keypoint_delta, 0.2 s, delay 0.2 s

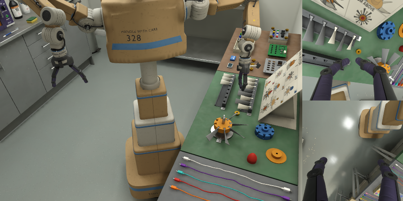R -429 642 953, 0 100 0, 99 0 11, 126, tips 0 -74 146, 0 74 147. L 448 877 1141, 0 97 -23, 2 -23 -97, 14, tips 0 15 146, 0 -15 146. Base. Camera 1809, -5 63 77, 100 8 0

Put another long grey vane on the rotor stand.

R500500500 L575538580476499499497501505i500500500 B500500500
